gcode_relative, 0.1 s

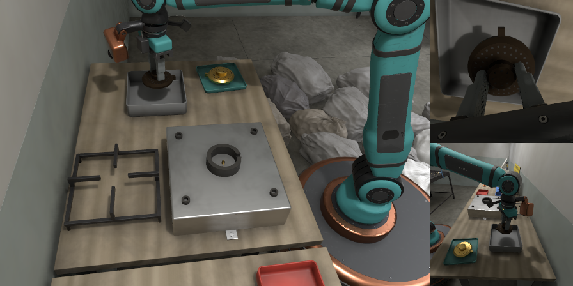R 782 -89 103, 0 1 -100, -57 82 1, 35. Camera 616 717 666, -1 -70 -72, -100 -5 7

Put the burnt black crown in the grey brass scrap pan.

G91 G1 X0.1 Y-0.4 Z-0.3 A0.0 B0.0 C0.0 S0.3
